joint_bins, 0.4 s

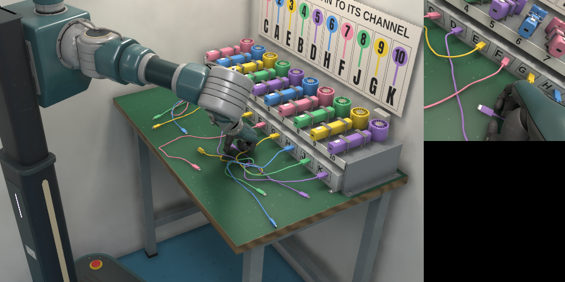R joints 91 83 -132 119 -156 34 -87, 415 -311 -1, -2 22 -98, 97 -24 -7, 10, tips 17 29 106, 18 65 107, 7 43 74, -10 40 66, -22 39 59. Torso joints 701. Base. Camera -626 -1095 892, 64 54 -55, 65 -76 0

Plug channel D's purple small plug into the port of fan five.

107 128 148 125 128 127 127 29 128 128 128 128 128 128 128 128 128 128 128 128 128 128 128 127 128 128 128
